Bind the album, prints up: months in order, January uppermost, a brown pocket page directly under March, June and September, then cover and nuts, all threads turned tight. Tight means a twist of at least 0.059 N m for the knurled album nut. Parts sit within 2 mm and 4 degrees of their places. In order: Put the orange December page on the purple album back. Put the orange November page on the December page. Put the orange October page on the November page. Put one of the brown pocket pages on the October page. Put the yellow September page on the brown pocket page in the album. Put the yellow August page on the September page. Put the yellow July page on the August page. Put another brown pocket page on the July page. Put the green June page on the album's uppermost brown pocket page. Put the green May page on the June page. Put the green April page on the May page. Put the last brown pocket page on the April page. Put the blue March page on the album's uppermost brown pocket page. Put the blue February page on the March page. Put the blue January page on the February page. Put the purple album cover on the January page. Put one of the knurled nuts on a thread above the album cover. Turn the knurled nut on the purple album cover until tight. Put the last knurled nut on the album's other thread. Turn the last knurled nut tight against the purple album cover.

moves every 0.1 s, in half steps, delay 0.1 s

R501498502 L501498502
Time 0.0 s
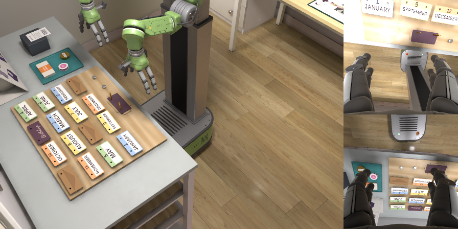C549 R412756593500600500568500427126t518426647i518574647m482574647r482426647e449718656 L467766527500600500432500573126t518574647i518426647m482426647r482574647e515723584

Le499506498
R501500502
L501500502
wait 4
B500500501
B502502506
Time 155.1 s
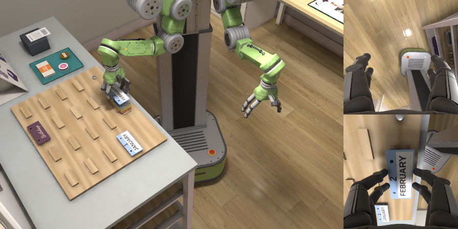C549 R438797540499600500579500561053t518465647i518535646m482535646r482465647e500756581 L597796508500600500402500481126t518574647i518426647m482426647r482574647e574753579

R498512501
R500514500
R500514500
R498512501
R501512502
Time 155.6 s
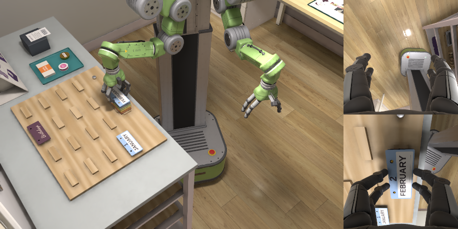C549 R438801540500600500579500561053t518465647i518535646m482535646r482465647e500758581 L597796508500600500402500481126t518574647i518426647m482426647r482574647e574753579

R501508502
R498504501
R498502501
hold
hold
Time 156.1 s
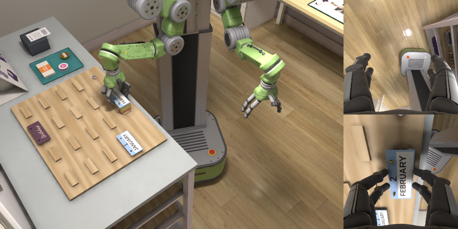C549 R438803540500600500579500561053t518465647i518535646m482535646r482465647e500759581 L597796509500600500402500481126t518574647i518426647m482426647r482574647e574753579

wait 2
Rt500501500i500499500m500499500r500501500
Rt500499500i500499500m500499500r500500501
Ri500501500m500501500r500499500
Rt500498500i500502500m500502500r500498500
Rt500498500i500503500m500503500r500498500
Rt500497500i500503500m500503500r500497500
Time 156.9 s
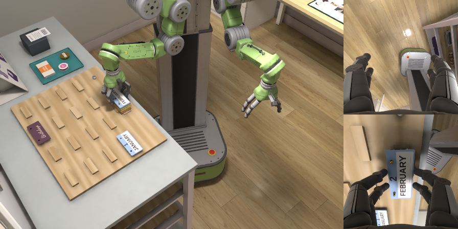C549 R438803540499600500579501561057t518464647i518537646m482536646r482463647e500759581 L597796509500600500402500481126t518574647i518426647m482426647r482574647e574753579

Rt500494500i500505500m500506500r500494500
Ri500505500
hold
hold
hold
hold
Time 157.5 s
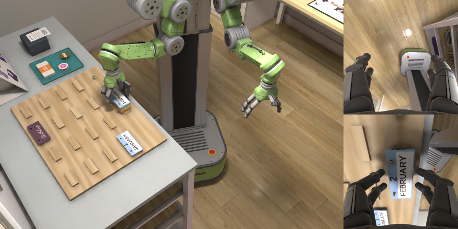C549 R438803540499600500579500561068t518458647i518542646m482542646r482458647e500759581 L597796509500600500402500481126t518574647i518426647m482426647r482574647e574753579

R500486500
R500466500
R483462482
R456476451
R439490426
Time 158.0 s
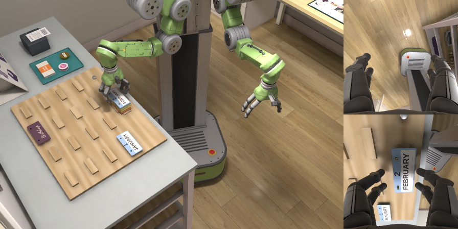C549 R434796535499600500579500561068t518458647i518542646m482542646r482458647e493757578 L597796509500600500402500481126t518574647i518426647m482426647r482574647e574753579

R436498417
R451500411500502500500e425502446
R479502404
R509504400
R531506401
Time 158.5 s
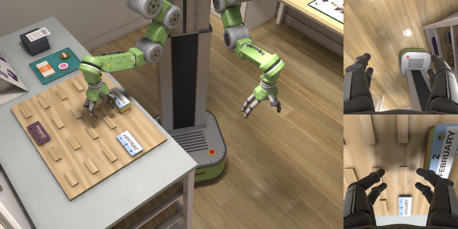C549 R424797513500600501580499560069t518458647i518542646m482542646r482458647e476757566 L596795508500600500402500481126t518574647i518426647m482426647r482574647e574753579

R551504408497502499500
R566500418
R577496430
R586494441
R586506448497502499500
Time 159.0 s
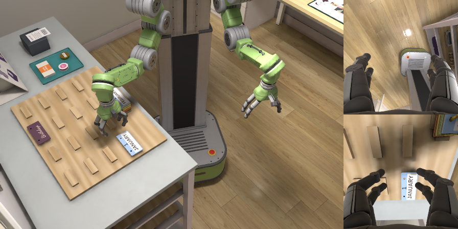C549 R440797490500600501580500560069t518458647i518542646m482542646r482458647e471759556 L597796508500600500402500481126t518574647i518426647m482426647r482574647e574753579

R579526457
R555542471
R525548488
R506538499
hold
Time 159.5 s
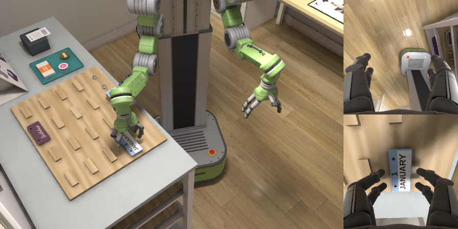C549 R454807481500600501581500559069t518458647i518542646m482542646r482458647e472767552 L597796508500600500402500481126t518574647i518426647m482426647r482574647e574753579

hold
Re504464514
hold
R501500502
hold
hold
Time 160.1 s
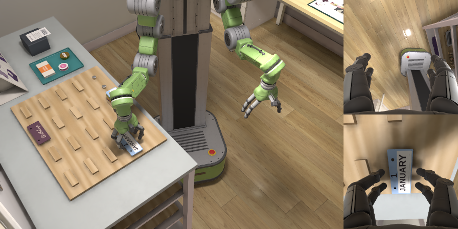C549 R454807481500600500581500559069t518458647i518542646m482542646r482458647e472767552 L597796508500600500402500481126t518574647i518426647m482426647r482574647e574753579

hold
hold
R499498503
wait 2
R499510503
R499520503
R501520502
R501516502
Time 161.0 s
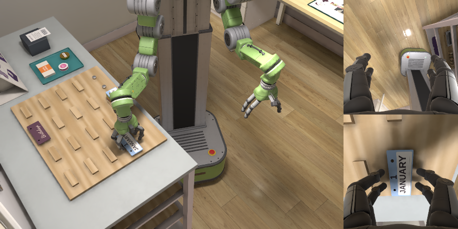C549 R454810481500600500581500559069t518458647i518542646m482542646r482458647e473768553 L597796508500600500402500481126t518574647i518426647m482426647r482574647e574753579

R499508503
hold
hold
Rt500506500i500494500m500494500r500505500
Rt500511500i500489500m500489500r500511500
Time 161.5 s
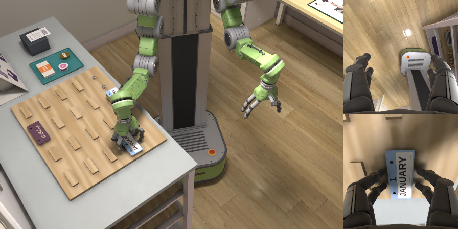C549 R454811481500600500581500559068t518458647i518542646m482542646r482458647e473769553 L597796508500600500402500481126t518574647i518426647m482426647r482574647e574753579

Rt500502500i500497500m500497500r500503500
Rt500502500i500496500m500496500r500504499
Rt500502500r500503500
Rt500504500i500496500m500496500r500504500
Rr500504500
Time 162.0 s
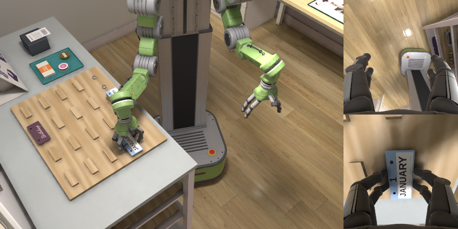C549 R454811481500600500581500559055t518465647i518535647m482535647r482465647e473769553 L597796508500600500402500481126t518574647i518426647m482426647r482574647e574753579

hold
R501490502r500503499
R501474502
R496454505
R485432511
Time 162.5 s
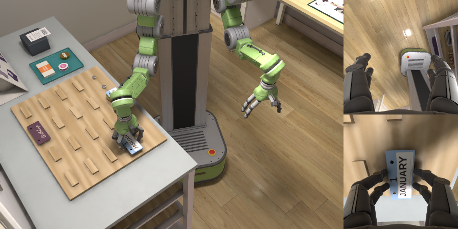C549 R454808481500600500581500559054t518465647i518535647m482535647r482465647e473768553 L597796508500600500402500481126t518574647i518426647m482426647r482574647e574753579

R463434524
R433460541
R416484555
R416494562501498502500
R424498572
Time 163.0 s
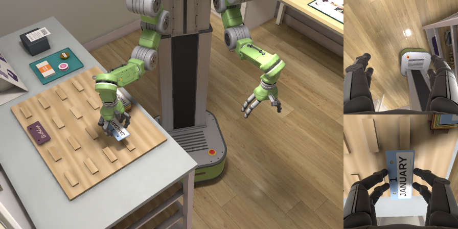C549 R437796493500600500580500559054t518465647i518535647m482535647r482465646e471760557 L597796508500600500402500481126t518574647i518426647m482426647r482574647e574753579

R437500583
R455500595
R472500604501498502500
R487500606
R499502607
